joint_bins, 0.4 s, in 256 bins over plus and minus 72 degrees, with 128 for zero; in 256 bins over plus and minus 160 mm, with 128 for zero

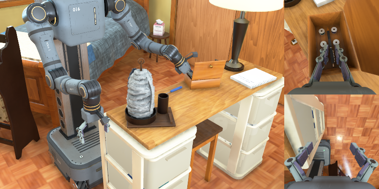R joints 24 0 86 0 -110 0, 531 -216 696, 0 0 -100, 0 -100 0, 106. L joints -6 34 110 -6 -82 -115, 486 469 728, 40 57 -72, 82 -57 0, 20. Torso joints 583. Camera 1394 -670 1462, -67 55 -51, 63 78 1

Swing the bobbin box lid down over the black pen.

128 128 128 128 128 128 255 129 132 132 132 124 129 47 128
